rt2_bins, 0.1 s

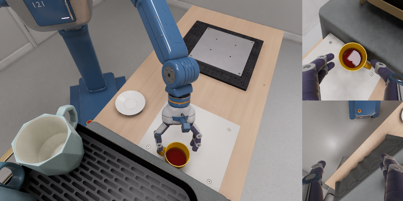R 662 -225 1117, 1 0 -100, 0 100 0, 126, tips 0 -75 146, 12 74 147, -12 74 147. L 793 335 979, 48 -9 -87, -18 -98 0, 87, tips 0 52 146, 12 -52 147, -12 -52 147. Camera 956 208 1508, -54 15 -83, 25 97 0

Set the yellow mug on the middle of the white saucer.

0 128 128 128 128 128 128 0 128 128 128 128 128 128 128 128 128 131 127 123 129 129 128 85 128 132 128 128 126 128 128 126 128
